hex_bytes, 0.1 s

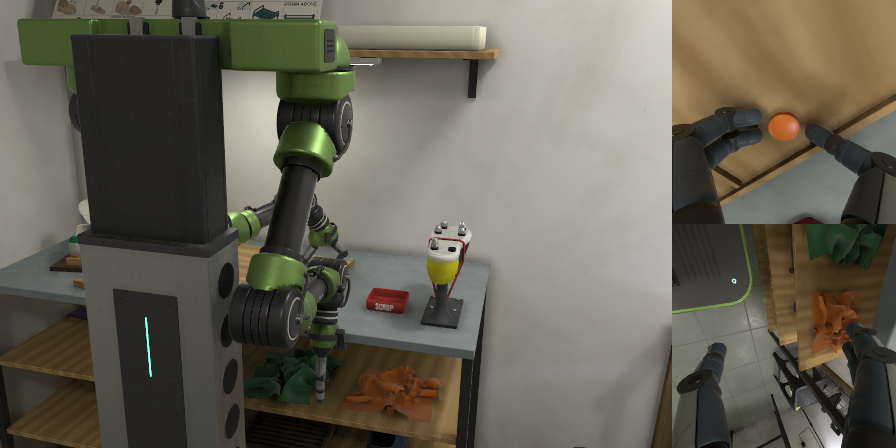R -9 729 1286, 10 93 36, 26 -37 89, 126, tips 0 -75 146, 12 74 147, -12 74 147. L -33 689 1786, 0 100 0, 93 0 37, 42, tips 0 30 129, 12 -29 130, -12 -28 131. Base. Camera 1498, 0 29 96, 100 -1 0

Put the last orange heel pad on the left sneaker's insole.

800800800800800800000800800800800800800800800800800800800800800800B488007CB7FF80082D7FE800839801800800800
